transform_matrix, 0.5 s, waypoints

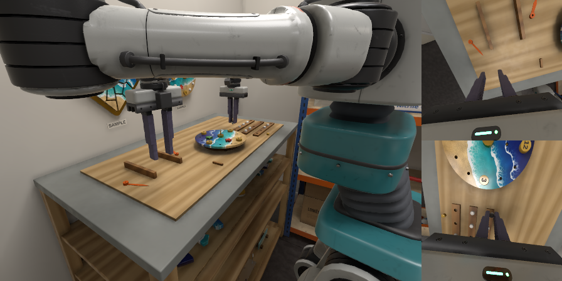R 572 -248 72, 1 0 -100, 99 15 1, 14. L 419 284 121, 0 0 -100, -2 -100 0, 37. Base. Camera -15 566 334, 63 -69 -35, -75 -67 -2
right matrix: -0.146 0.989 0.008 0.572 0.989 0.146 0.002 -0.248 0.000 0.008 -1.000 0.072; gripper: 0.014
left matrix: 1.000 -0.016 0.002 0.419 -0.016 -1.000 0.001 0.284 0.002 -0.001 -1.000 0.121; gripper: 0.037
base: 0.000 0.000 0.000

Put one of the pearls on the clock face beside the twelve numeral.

right matrix: -0.146 0.989 0.007 0.589 0.989 0.146 0.001 -0.139 0.000 0.007 -1.000 0.088; gripper: 0.000
left matrix: 1.000 -0.016 0.002 0.419 -0.016 -1.000 0.001 0.285 0.002 -0.001 -1.000 0.121
